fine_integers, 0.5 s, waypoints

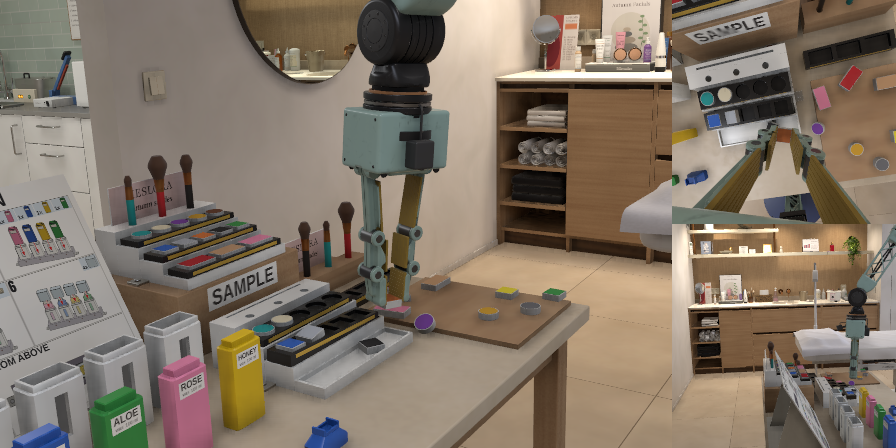R 682 -98 95, 6 6 -100, -32 -94 -8, 27. Camera 93 798 455, 58 -77 -25, -81 -59 -5
68174,-9769,9467,-30301,5090,-734,2664

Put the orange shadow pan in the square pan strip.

73328,-3105,8357,-30376,-61,-1360,1593
